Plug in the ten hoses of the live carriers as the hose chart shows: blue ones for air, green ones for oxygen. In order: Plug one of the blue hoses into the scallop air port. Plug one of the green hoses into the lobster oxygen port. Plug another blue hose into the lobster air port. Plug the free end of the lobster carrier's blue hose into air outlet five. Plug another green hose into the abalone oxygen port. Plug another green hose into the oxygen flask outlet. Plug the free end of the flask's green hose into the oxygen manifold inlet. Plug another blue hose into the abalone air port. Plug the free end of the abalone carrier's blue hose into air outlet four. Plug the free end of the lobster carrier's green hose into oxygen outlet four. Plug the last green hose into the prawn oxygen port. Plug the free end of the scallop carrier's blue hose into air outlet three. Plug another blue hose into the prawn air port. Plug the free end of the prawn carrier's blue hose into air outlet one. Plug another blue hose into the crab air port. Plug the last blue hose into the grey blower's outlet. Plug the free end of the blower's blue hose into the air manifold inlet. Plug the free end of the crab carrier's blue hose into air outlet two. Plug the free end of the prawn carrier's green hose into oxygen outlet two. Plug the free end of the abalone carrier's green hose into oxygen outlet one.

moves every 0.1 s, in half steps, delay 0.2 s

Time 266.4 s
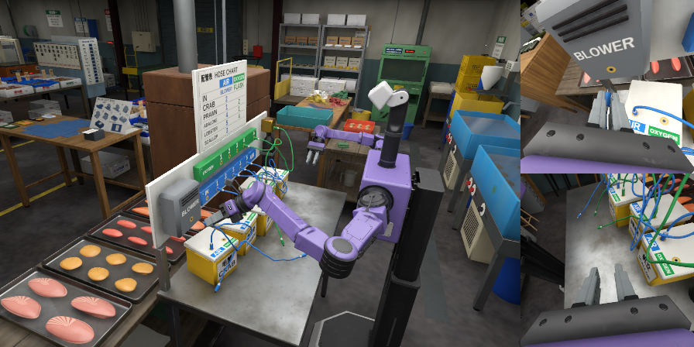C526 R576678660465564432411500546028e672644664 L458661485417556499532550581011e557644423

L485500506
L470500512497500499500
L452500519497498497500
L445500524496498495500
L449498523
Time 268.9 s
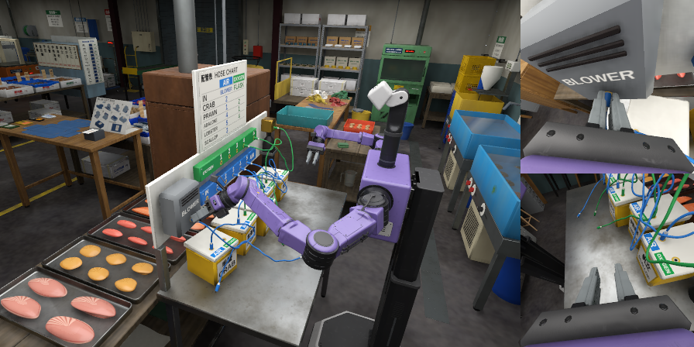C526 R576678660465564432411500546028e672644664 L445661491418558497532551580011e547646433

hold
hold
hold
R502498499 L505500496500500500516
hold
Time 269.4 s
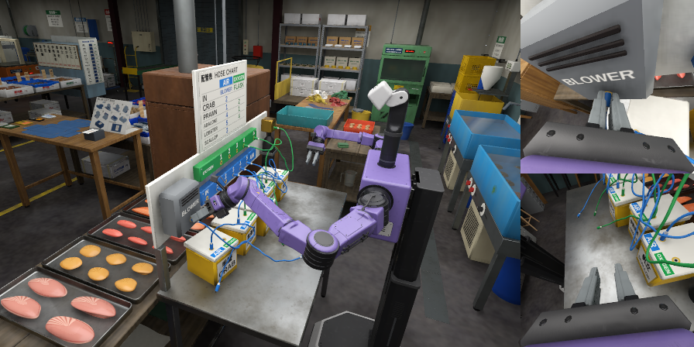C526 R576678660465564432411500546028e672644664 L445661491418557497532551580011e547646433

hold
L502498499e499508503
R501500502 L506494504
L519484505
L545466506
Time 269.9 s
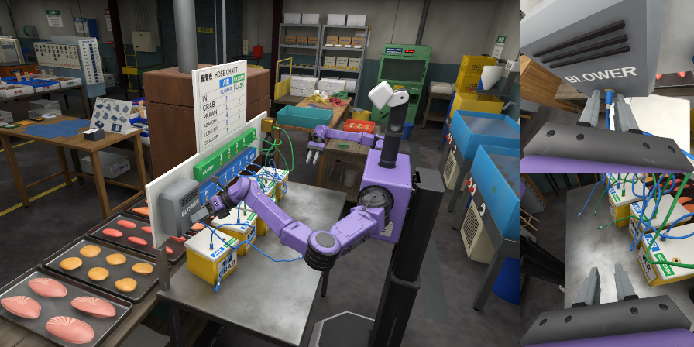C526 R576677660465564432411500546028e672644664 L446661490418557497532550580027e548646432

L576446506
L600432501502492499500
L612430489503476497500
L609442471505454496500
R500500500 L597460450509432494500
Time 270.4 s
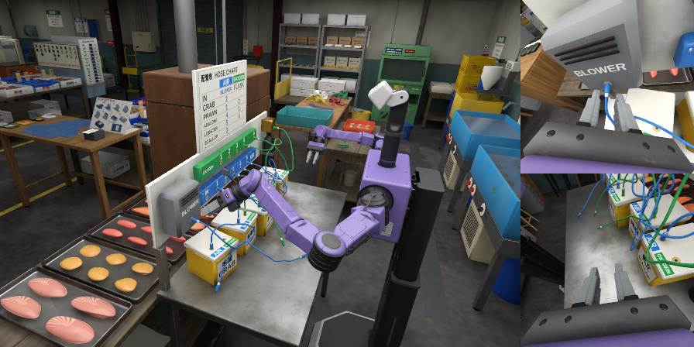C526 R576677660465564432411500546028e672644664 L457653491418557496531550581027e551644429

L588480435510418494500e481490518
L583494428511408496500
L575504435510414498500
L564508451506428500500
L552508464504442500500e497454508
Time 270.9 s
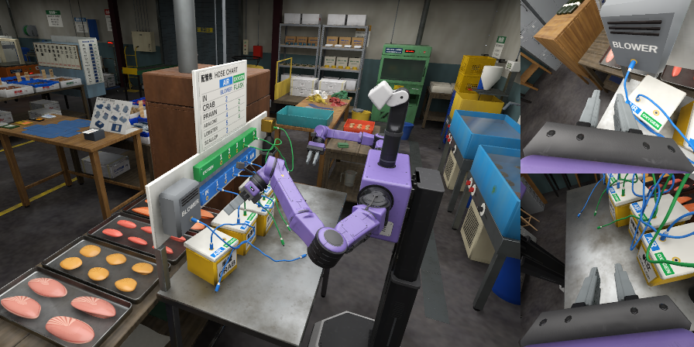C526 R576678660465564432411500546028e672644664 L476647481430562463491543590027e551641429

L545510473504450500500e504434505
L546514475505452502500e514412503
L552518475505448502500e519402505
L561522474507444501500e522396513
L568526475507438501500e524392523
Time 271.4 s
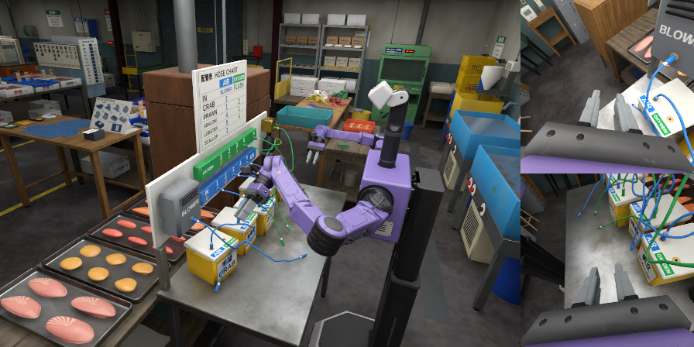C526 R576677660465564432411500546028e672644664 L487649474448563442457540581027e550632431

L579534477508428503500e528378538
L594540482509416505500e532366558
L603546489509408507500e531370572
L609550497508404510500e523392575
L608556511508404510500
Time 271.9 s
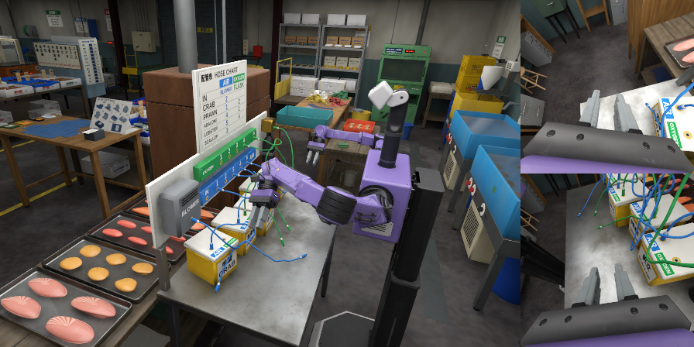C526 R576677660465564432411500546028e672644664 L502656470476565428424534556027e555610436

L606562522506406510500
L602566534504406509500
L600570544502408510500e486476557
L595574554502406510500
L589578561500406511500
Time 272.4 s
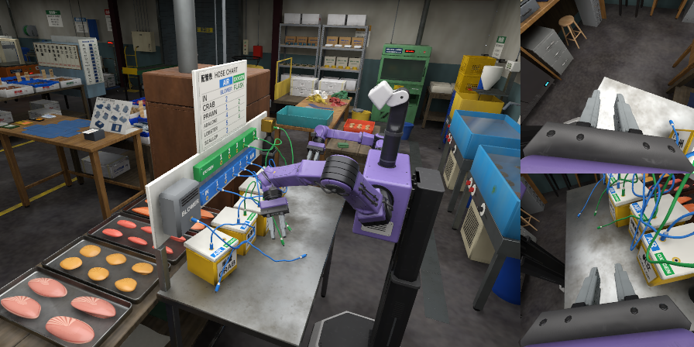C526 R576677660465564432411500546028e672644664 L523667472519568429403526499027e558593450

L581580569500406511500e472510533
L573582574498408512500e469518525
L565586582497408510500e466526518
L558588586496408510500e463530515
L549590590495406509500e462536513
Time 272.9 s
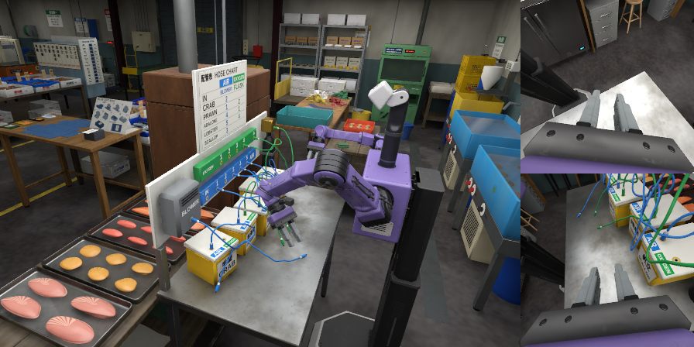C526 R576678660465564432411500546028e672644664 L539682485552570451421518441027e553593458

L542590593493406509500e463538510
L531592593492406507500e462542509
L523592594491408506500e464544508
L510594595491408506500e464548508
L500592592491408504500
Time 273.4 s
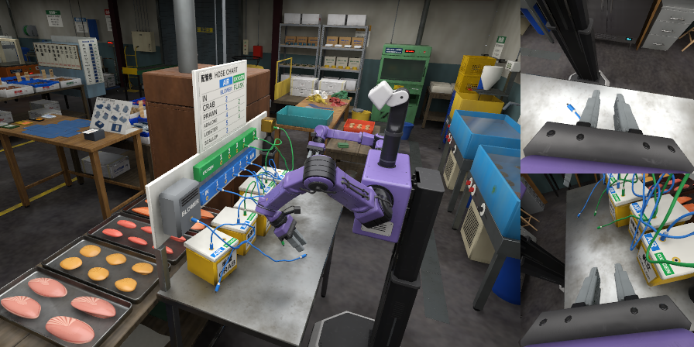C526 R576677660465564432411500546028e673644664 L548699502568572486471509405027e546599462

L490586588491408504500
L482574578492416501500
L480556562494430500500
L481536544496450501500
L489520526498472501500
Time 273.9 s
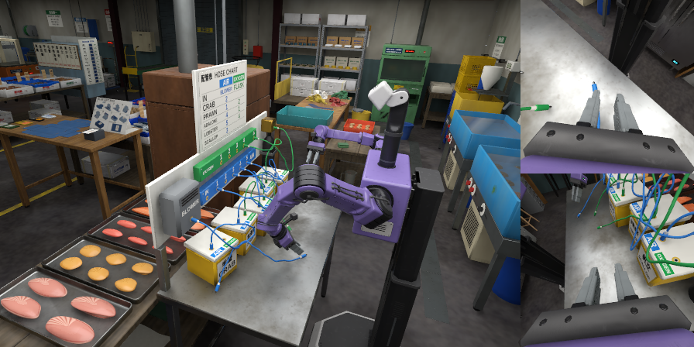C526 R576677660465564432411500546028e673644664 L547716519564574521531501405027e540608464

hold
hold
hold
hold
L500500500
hold
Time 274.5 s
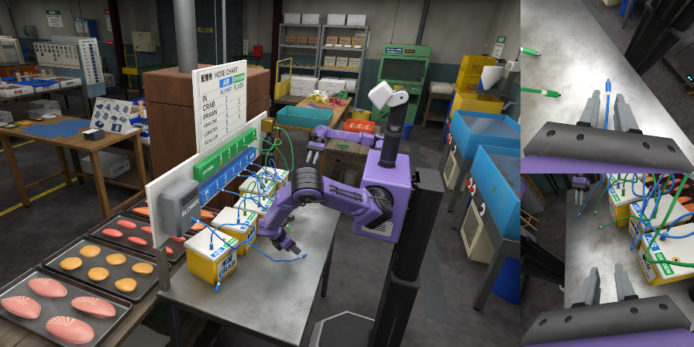C526 R576677660465564432411500546028e672644664 L545719523560574531546500411027e538610464

L507510501503500497500
L517524504506500489500
L530540511510500483500
L541548516511500480500
L544548519510500483500
L540538519
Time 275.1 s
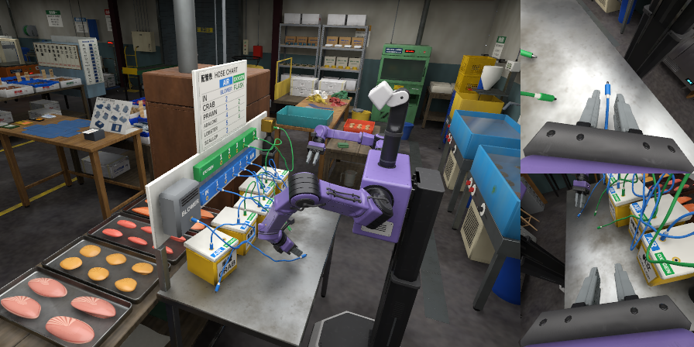C526 R576677660465564432411500546028e672644664 L548723524564570533546500411027e536614464

L529526512
L516516507
L505510502
hold
L500504500
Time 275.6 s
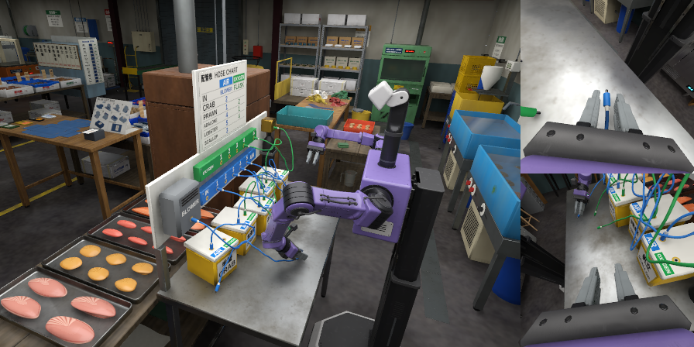C526 R576677660465564432411500546028e672644664 L554730527568564536546501411027e533623465

L500502500500500500472
hold
hold
hold
hold
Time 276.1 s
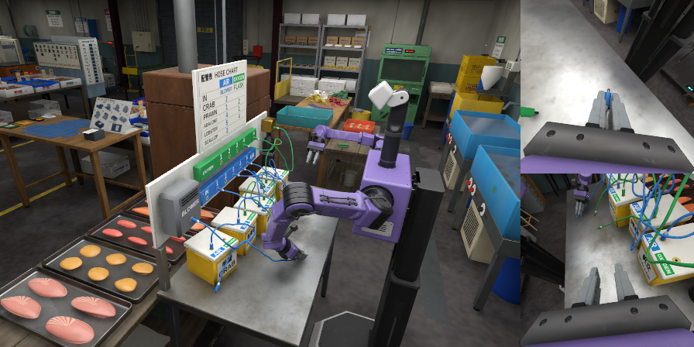C526 R576677660465564432411500546028e672644664 L554730527568564536546500411012e533624466

hold
L501486497500502500500
L505466491500508500500
L517440467500530500500e517452493
L528418441500554500500e523434499
L528402415500578500500e529422508
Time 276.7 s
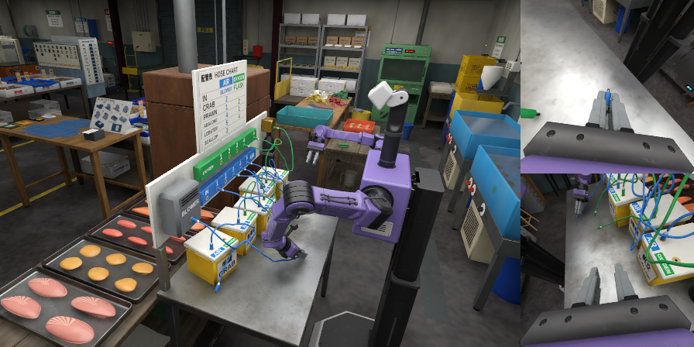C526 R576678660465564432411500546028e672644664 L555727526569564534544500410011e533622465

L519392402498590501500e536416516
L502386398497596499500e540416519
L488384399497598499500e542420520
L470386404497600499500e543426521
L456388408497600499500e545432521
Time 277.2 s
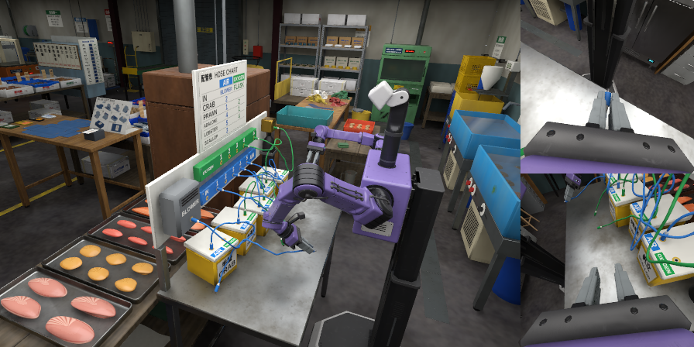C526 R576678660465564432411500546028e672644664 L558708510576565496494501400011e539607465

L440392416497600499500e545438521
L429396425497598499500e545446516
L419402438497598499500e542454513
L408406448496598500500e538462504
L398412461496598501500e531472496
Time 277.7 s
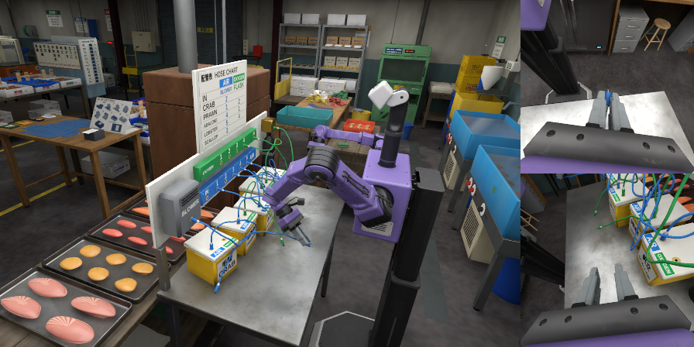C526 R576678660465564432411500546028e672644664 L549686493557565450434501425011e548594468

L390416473496598501500e524482486
L385422488498598501500e516494474
L382428500498598501500e504508462
L378436512498598501500e491522452
L376444524498598501500e481540443
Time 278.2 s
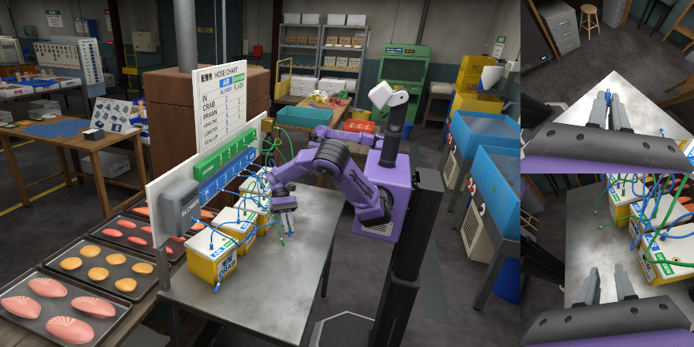C526 R576678660465564432411500546028e672644664 L529670487514565425402500482011e555589466

L377452537498598501500e471558438
L377460549501598502500
L382468560501598502500
L385476568501598502500
L392484574501598504500
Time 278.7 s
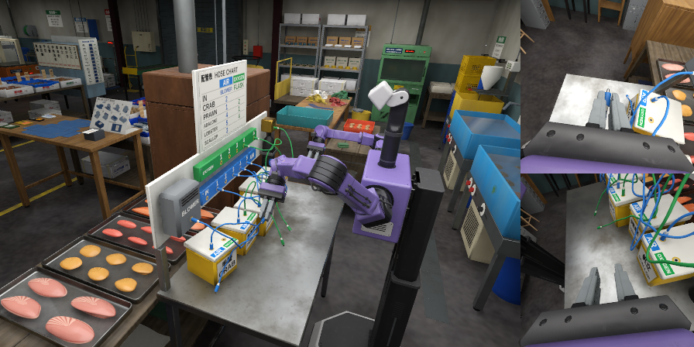C526 R576677660465564432411500546028e672644664 L505660493466565432411501546011e551596456

L398490578501598504500
L404500584501598504500
L413506589500598504500e487590458
L420516595500600504500
L425522599501600504500
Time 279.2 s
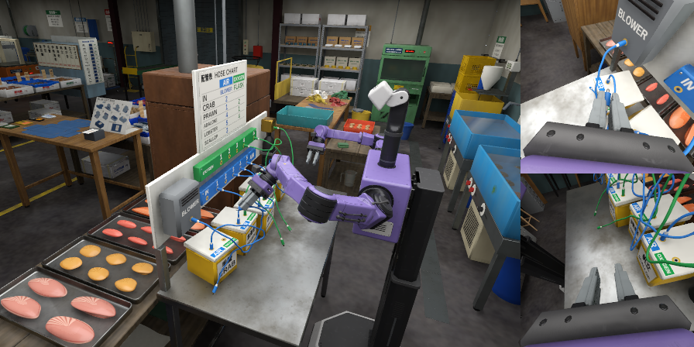C526 R576677660465564432411500546028e673644664 L484658508432565467457501590011e544616446

L428528600501596504500
L434530598503590503500
L441528578501572504500
L452522552503552503500
L467514526501530502500
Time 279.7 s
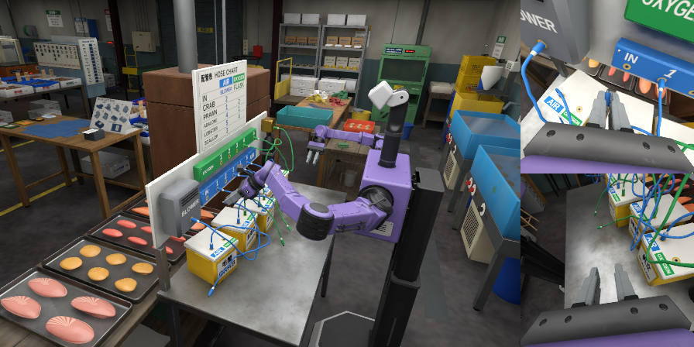C526 R576677660465564432411500546028e672644664 L470663527425565514519501598011e542627441

hold
L494502502500506500500
hold
hold
hold
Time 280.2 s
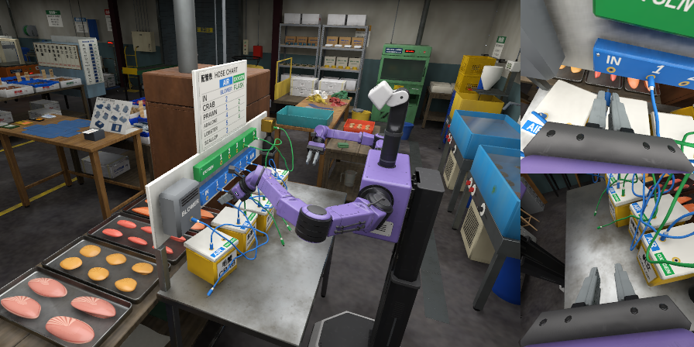C526 R576677660465564432411500546028e672644664 L465665532429564528537500593011e542629442

hold
L484500504499500498500
L468500511500500496500
L450500520500500494500e476502538
L441502526500502494500e473502545
L449502523
L459500516
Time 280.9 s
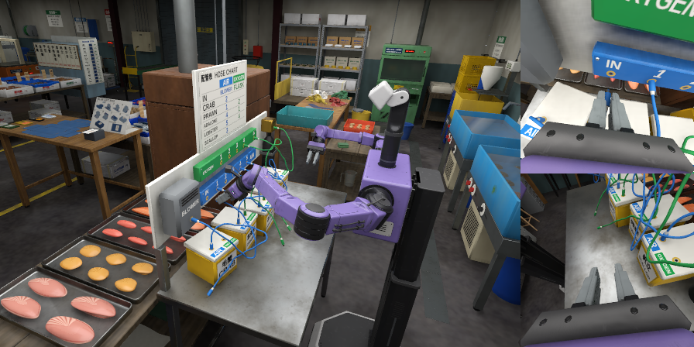C526 R576677660465564432411500546028e672644664 L461665533430566528537500593011e540629444

L473498509500500500500
L481498506
hold
hold
hold
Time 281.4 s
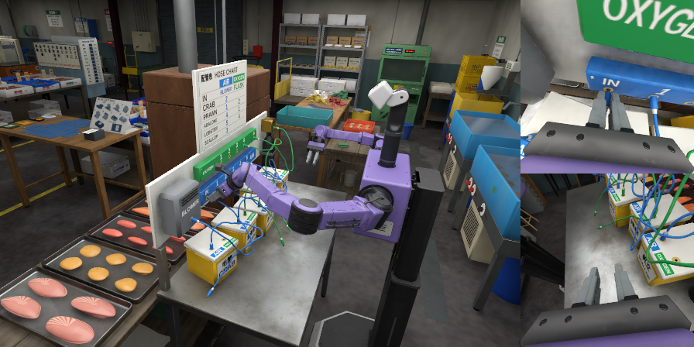C526 R576677660465564432411500546028e672644664 L454666537432567528538499593011e537629451

hold
L488502503
L483502505
L477504507
L473504509
hold
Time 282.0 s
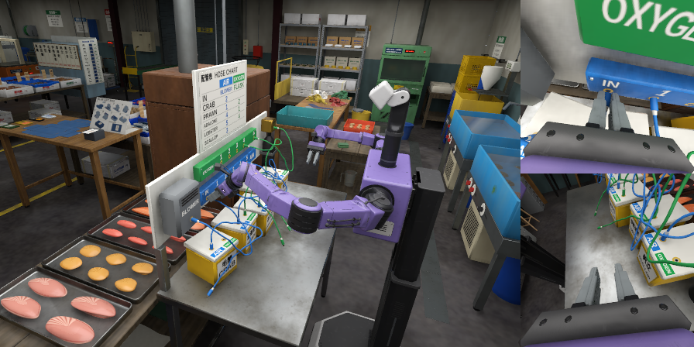C526 R577677660465564432411499546028e672644664 L453666537432568528538500593011e536629452

L479504506
L494502500
L503500497
L505498496
hold
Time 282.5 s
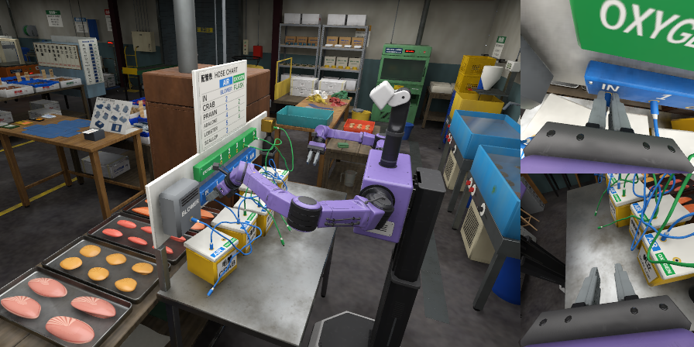C526 R577677660465564432411499546028e672644664 L452666538432568528538500593011e535629453

hold
R501498497 L505498496
hold
hold
hold
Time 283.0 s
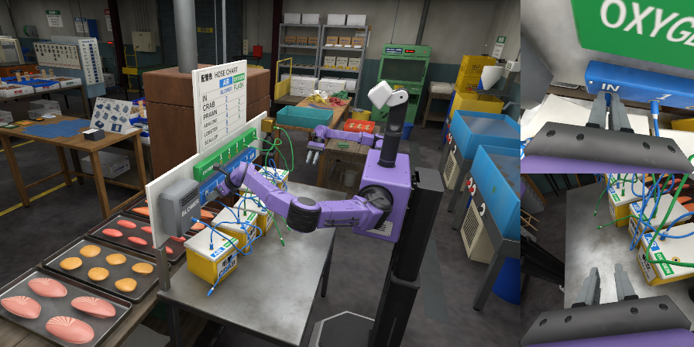C526 R576678660465564432411500546028e673644664 L452666538431567528538500593011e536629452

hold
L505498496500498500516
hold
hold
R501500502 L500500500
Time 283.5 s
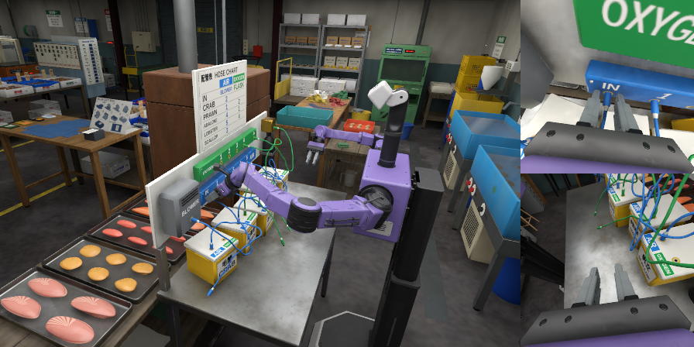C526 R576677660465564432411500546028e672644664 L452666537431567528537499593027e536629452

L504496500
L516484496
L536464483502496499500
L558444468506488498500
L578432452513476495500e534488445
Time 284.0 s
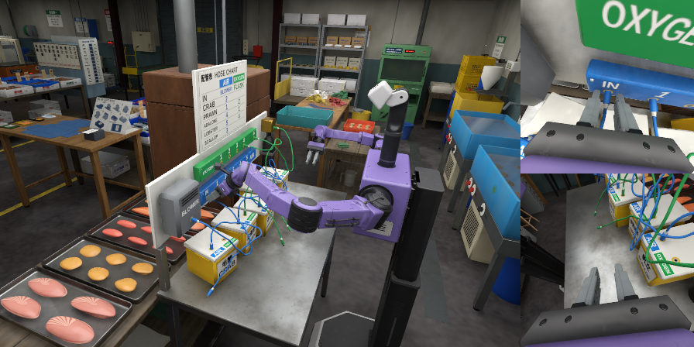C526 R576678660465564432411500546028e672644664 L453664537431567528537500593027e536628451

L593428430522462491500
L600436410530448488500
L603446392535436486500
L598472379537428485497
L590498369539424484500
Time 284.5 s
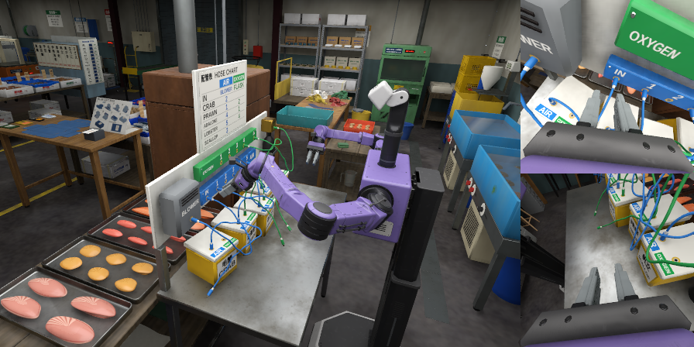C526 R576677660465564432411500546028e672644664 L469652525429567521516486598027e544626440

L576530366539424484500
L561562368538426483500
L543590375536430483500
L525612384533438485500
L508626397525448488500
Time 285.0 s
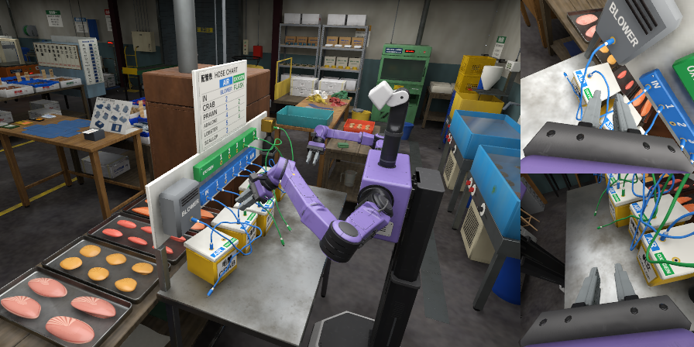C526 R576677660465564432411500546028e672644664 L485654500429571504467462586024e558632424

L495638412520460492500
L482642423513472495500
L471646434
L461646445
L453646452
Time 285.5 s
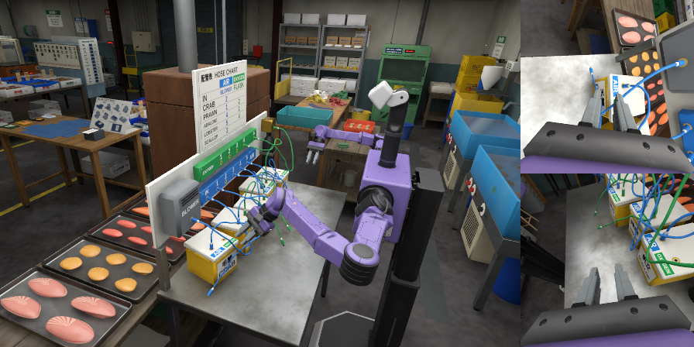C526 R576677660465564432411500546028e672644664 L486680481434575495440452564024e570643416

L445642460
L437638467500502500500
L439620477
L447592485
L462558492
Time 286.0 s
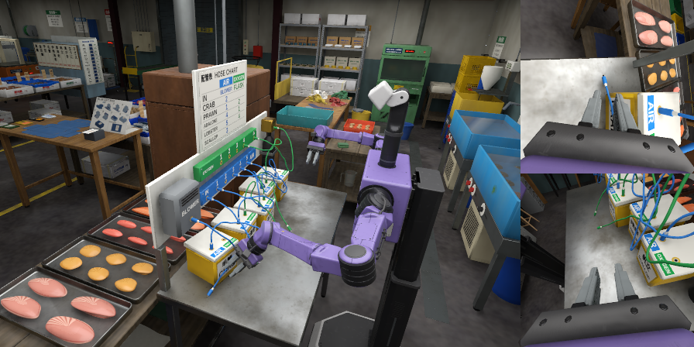C526 R576677660465564432411500546028e672644664 L475708472435576494439452563024e569645416

R502500499
L491510499
R502500499
hold
hold
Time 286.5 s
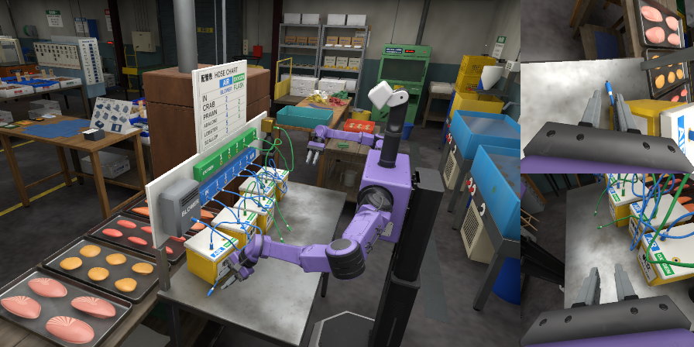C526 R576677660465564432411500546028e672644664 L469718471435576495439452563024e562643420

hold
hold
L501498502
L499498503
hold
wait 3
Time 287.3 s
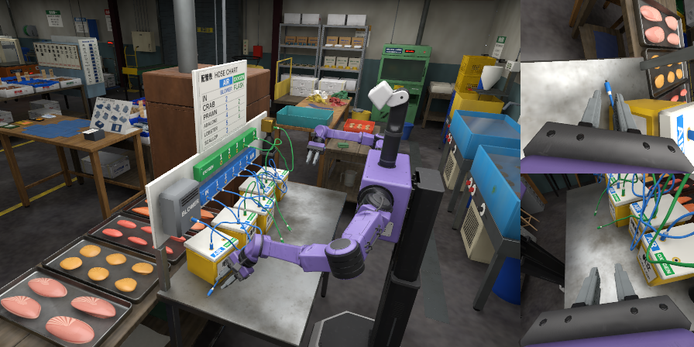C526 R576678660465564432411500546028e672644664 L469718471435576495439452563024e561643421

L489502494
L474508489
Re500498500 L454520482499498498500e471500520
L441532483500498496500
L449542492
L464544508
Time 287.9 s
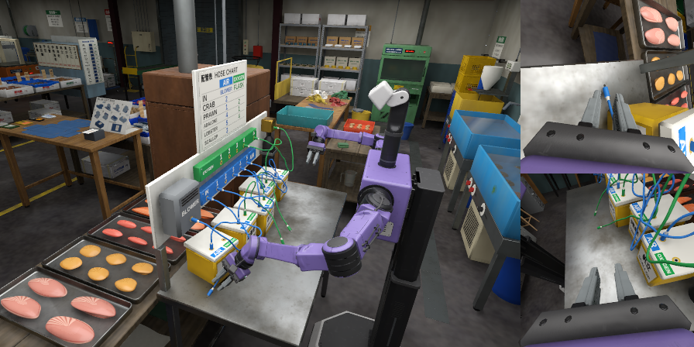C526 R576677660465564432411499546028e672644664 L465719469435576494439452563024e559643422

L483540516
L494532517
L499522513
hold
L499508503
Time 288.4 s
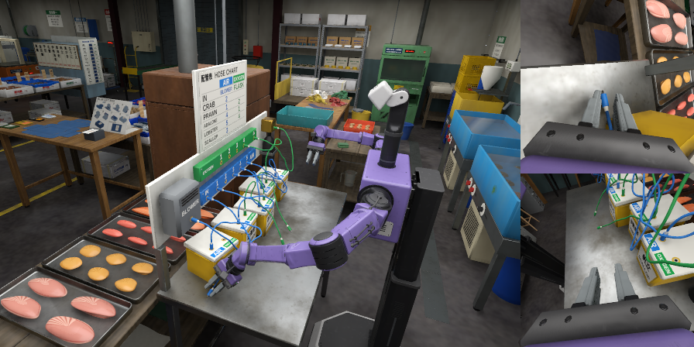C526 R576677660465564432411500546028e672644664 L459727470436577494438453563024e552643428

L500504500
hold
hold
hold
L500500500500500500476
hold
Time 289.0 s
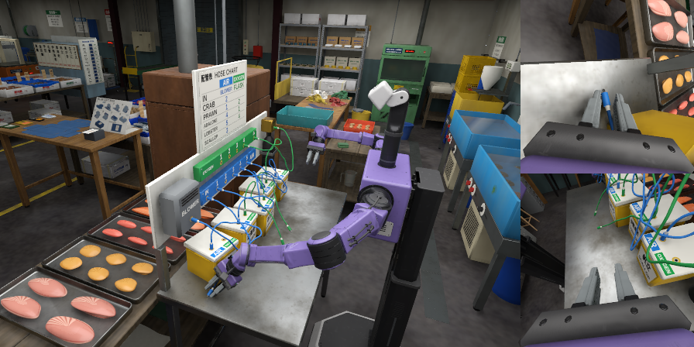C526 R576678660465564432411500546028e672644664 L459729471436577494438453563024e550643429

hold
L500500500
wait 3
L500500500500500500510
L500500500500500500507
hold
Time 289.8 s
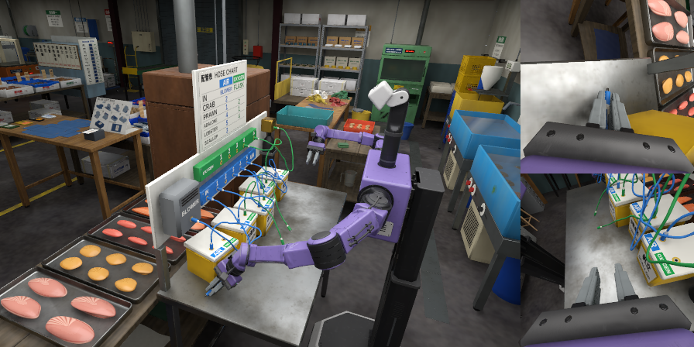C526 R576677660465564432411500546028e672644664 L459729471436577494438453563011e550643429

L497500499
L495502498
hold
L495502498
hold
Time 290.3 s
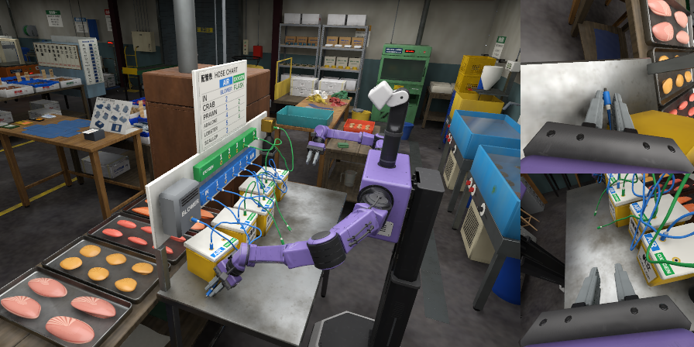C526 R576677660465564432411500546028e672644664 L459729471436577494438453563018e550643430

hold
hold
L500500500500500500482
hold
hold
hold
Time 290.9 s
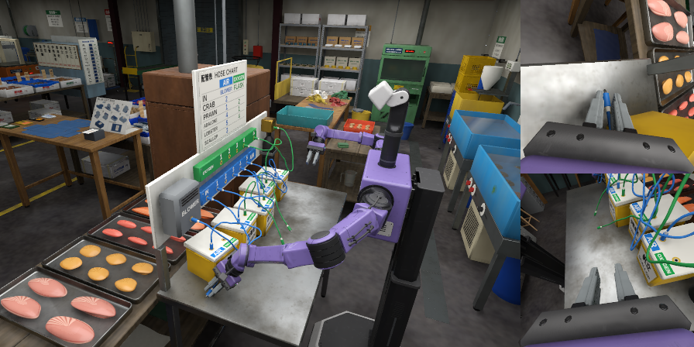C526 R576677660465564432411500546028e672644664 L458729471436577494438453563012e550643430

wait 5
L509486501
L520470501
L535448501
L548432502
L563424507
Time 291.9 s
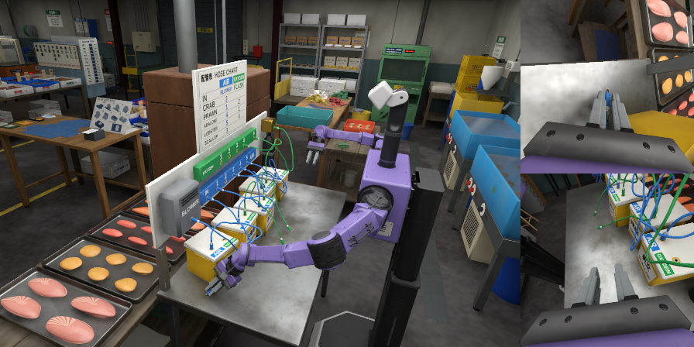C526 R576678660465564432411500546028e672644664 L459727471436577494438453563012e551643429

L575422511
L587420519
L595416527
L595404539
L593396549
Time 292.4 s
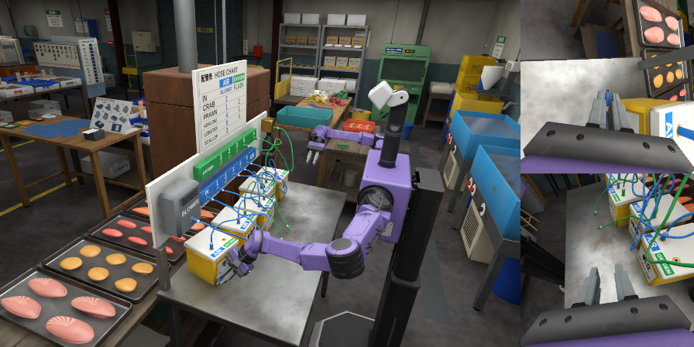C526 R576678660465564432411500546028e672644664 L471713472436577494438453563012e563643420

L585388561498504501500
L576386571494508500500
L565386582491516504500
L559388593485524506500
L552392602481532507500
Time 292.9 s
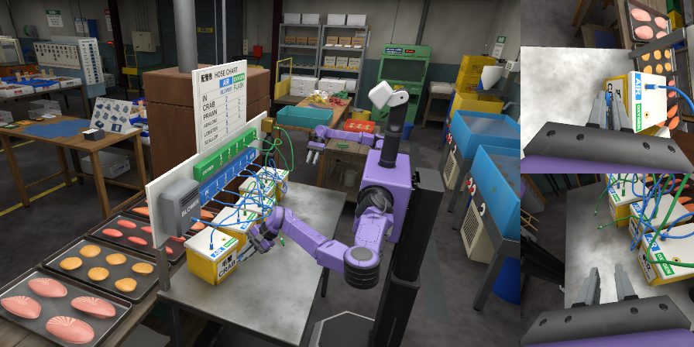C526 R576677660465564432411500546028e672644664 L489693482435576495439453564012e571645415

L547396612478538509500
L541402619476544510500
L534408627474548510500e423428565
L525414632472552511500
L518422637471554514500
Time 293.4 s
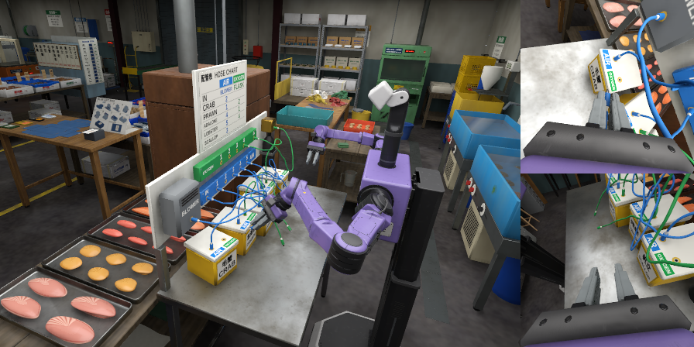C526 R576677660465564432411500546028e672644664 L499672502431573500457459580012e560636421

L509432641471554514500
L499446643473554513500e439438600
L486462643473552513500e442454603
L475478642475550512500e447470603
L464496635478546511500e451488599
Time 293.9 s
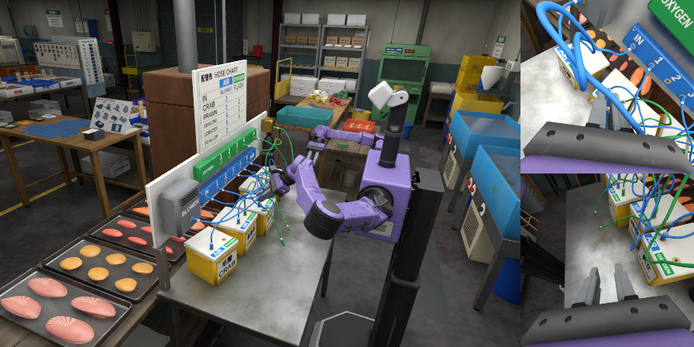C526 R576677660465564432411500546028e672644664 L502657528427568511491475596012e546621439

L454510626480542510500
L446526617482536509500
L437536605484532509500
L430544593488528507500e470530575
L426548579490524506500e474536564
